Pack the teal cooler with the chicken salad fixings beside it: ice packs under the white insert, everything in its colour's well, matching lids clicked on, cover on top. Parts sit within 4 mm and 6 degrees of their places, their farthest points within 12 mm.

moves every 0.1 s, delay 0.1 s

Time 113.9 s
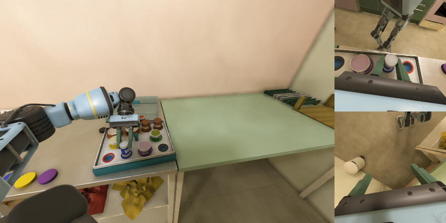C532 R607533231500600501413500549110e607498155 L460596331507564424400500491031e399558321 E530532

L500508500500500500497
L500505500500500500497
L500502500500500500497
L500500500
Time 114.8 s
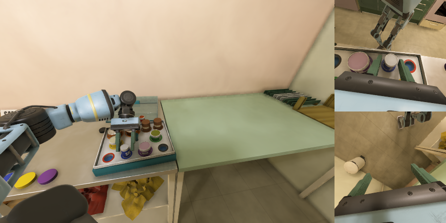C532 R607533231500600501413500549110e607498155 L460598331507564423400500491046e399559321 E530532

L500498500
L500489500
L500479503501500500500
L501474513505500501500e506486505
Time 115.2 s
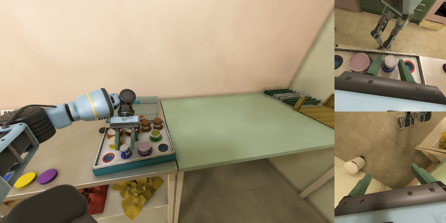C532 R607533231500600501413500549110e607498155 L460594332507564424400500491046e399557321 E530532

L502474525509500501500e510478507
L503482533513500501500e512478507
L504493537517500501500e512482506
L504500539518500502500e514485506
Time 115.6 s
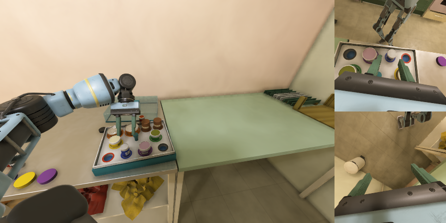C532 R607532231500600501413500549110e606497155 L461586343506575434400500491046e402550323 E530532

L503503540518500502500e513488505
L503504540518501501500
L503505540518501502500
L503505540518500502500
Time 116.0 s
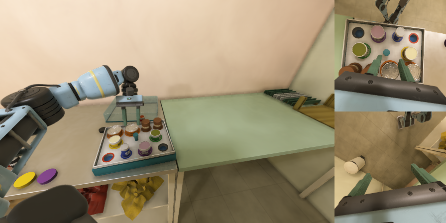C532 R607533231500600501413500549110e606497155 L462587360504590457400500492046e408545326 E530532

L504505540518500501500
L504505540518501501500
L503506541518501501500
L504509541517500501500e511497503
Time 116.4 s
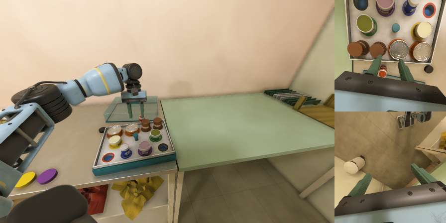C532 R607533231500600501413500549110e606497155 L464589378502598482400500492046e414543328 E530532

L504512539515500501500
L503514530510500501500
L502515519
L501511508
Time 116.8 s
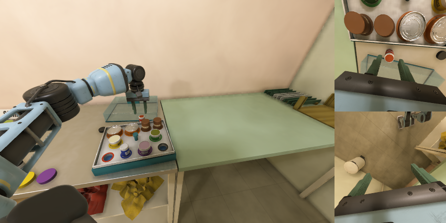C532 R607532231500600501413500549110e606497155 L465593392500600499400500492046e420543329 E530532

L500504502501500500500
hold
hold
hold
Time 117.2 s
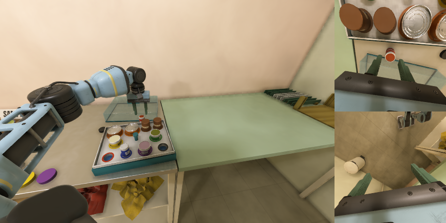C532 R607532231500600501413500549110e606497155 L465595393500600500400500493046e421544330 E530532

L500510500
L500519500
L499521500
L500515501
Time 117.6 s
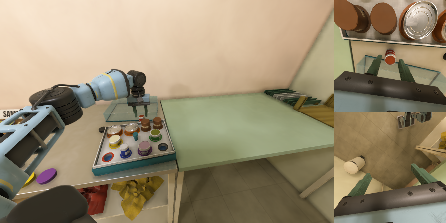C532 R607532231500600501413500549110e606497155 L465601393500600500400500492046e421547330 E530532

L500509500
hold
hold
hold
L500500500500500500482
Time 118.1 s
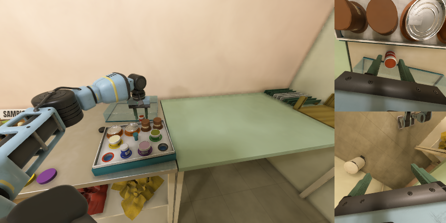C532 R607532231500600501413500549110e606497155 L465603393500600500400500492046e421548330 E530532

hold
hold
hold
L500493500
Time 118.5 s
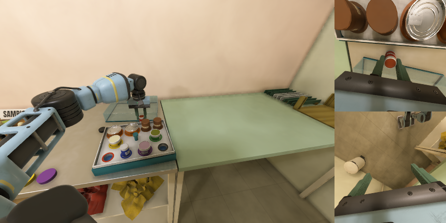C532 R607532231500600501413500549110e606497155 L465603393500600500400500492031e421548330 E530532

L500482499
L498468495
L495458488e488480496
L492457477e476480492
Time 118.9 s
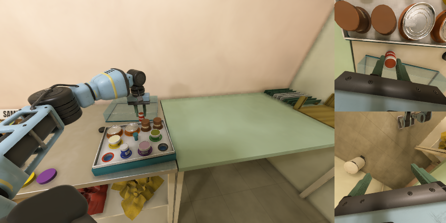C532 R607532231500600501413500549110e606497155 L464593392500600500400500492031e418542329 E530532

L488467464e465486487
L484481455
L482491450
L482499448
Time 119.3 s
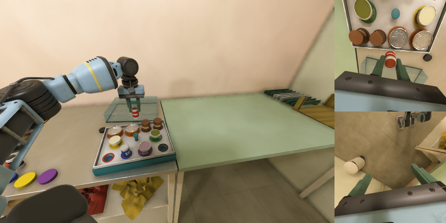C532 R607533231500600501413500549110e607498155 L459582376500600500400500493031e401540322 E530532

L482500447
L482500447
L482500447
L482503447
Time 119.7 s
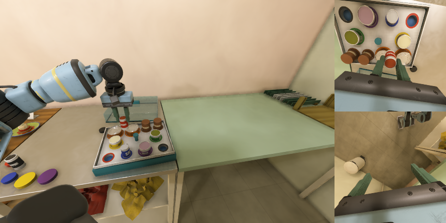C532 R607533231500600501413500549110e607498155 L452581356500600501400500493031e389543314 E530532

L482507448
L485514455
L489522466
L493523479
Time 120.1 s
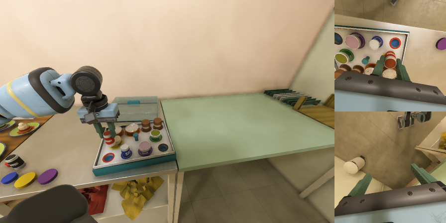C532 R607533231500600501413500549110e607498155 L445584335500600501400500493031e376546303 E530532

L497516491
L500508498
hold
hold
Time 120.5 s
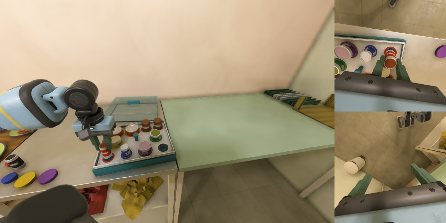C532 R607533231500600501413500549110e606498155 L443592329500600500400500493031e373548298 E530532

hold
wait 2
L500506500
L499512500
L499514500
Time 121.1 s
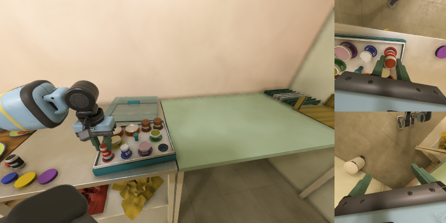C532 R607533231500600501413500549110e606498155 L443593329500600499400500493031e372548298 E530532

L500512499
L500506500
L500502500
hold
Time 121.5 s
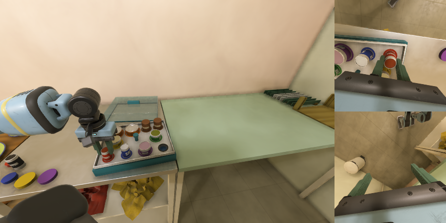C532 R607533231500600501413500549110e607498155 L443597329500600499400500493031e372549298 E530532

hold
L500500500500500500515
hold
hold
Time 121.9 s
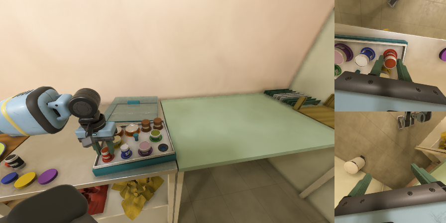C532 R607533231500600501413500549110e606498155 L443598329500600500400500492046e372549298 E530532

hold
L500498500
L500488500
L499475500
L492464500
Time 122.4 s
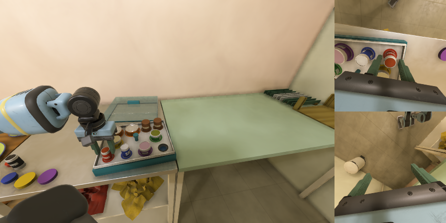C532 R607533231500600501413500549110e607498155 L443595329500600499400500492046e372548298 E530532

L482460499
L466475499
Re500500501 L452495498e478511464
L445506498
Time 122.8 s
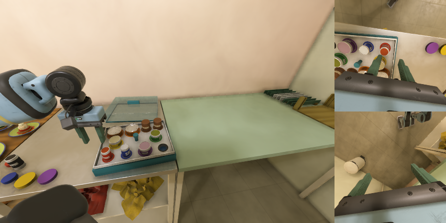C532 R607533231500600501413500549110e606498155 L435581329500600500400500493046e369547293 E530532

L446508498
L447509498
Re500500501 L446509498e486501458
L446508498e489491458
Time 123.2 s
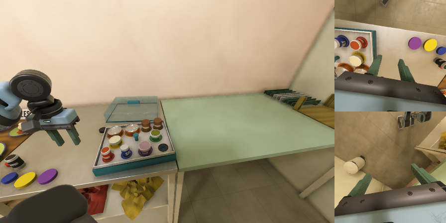C532 R607533231500600501413500549110e607498155 L411584328501600500400501493046e360553274 E530532

L446507497e492483461
L446507498e495482466
L446508498e497490472
L446509499e498498477
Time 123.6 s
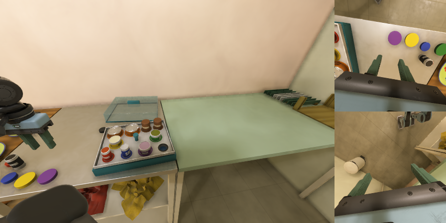C532 R607533231500600501413500549110e607498155 L387587327501600499400501492046e356547258 E530532

L446510499e499501483
L448510498e500500489
L451510498e500500492
L462510498e500501494
